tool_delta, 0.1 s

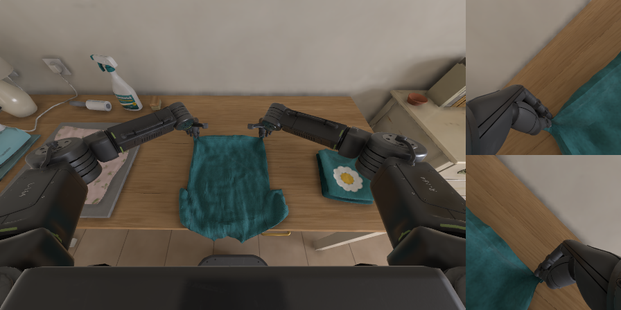R 126 549 497, 0 100 -6, 0 6 100, 0, tips 12 41 101, 18 39 104, 3 39 106, -11 38 102, -24 40 92. L -160 550 498, -1 100 -7, 0 -7 -100, 0, tips 11 -34 104, 18 -42 105, 4 -38 105, -11 -39 102, -23 -40 91. Base. Head 0 54. Camera 1403, 0 82 58, 100 0 0

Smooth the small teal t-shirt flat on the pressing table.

R502507526508500500500t506525484i498482490m501489493r500500500l500501500 L497493526493500500500t507466480i497521489m501510494r500500500l500500500
